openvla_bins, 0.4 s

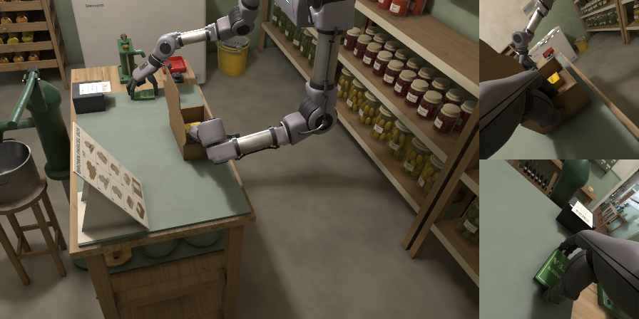R -393 -270 1642, -6 75 66, -94 18 -29, 81, tips 15 0 124, 25 98 125, 5 95 125, -12 41 57, -27 39 53. L -116 -39 1360, -11 63 77, 28 76 -59, 5, tips 15 -41 123, 22 -61 125, 5 -61 124, -12 -43 55, -28 -40 51. Base. Camera 1726, 6 -75 -66

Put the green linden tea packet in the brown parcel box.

146 92 85 129 118 120 175 128 128 128 128 128 128 128 128 128 128 129 127 128 129 127 128 128 128 128 128 128 0 128 128 128 128 128 128 128 128 128 128 128 128 128 128 128 128 128 128
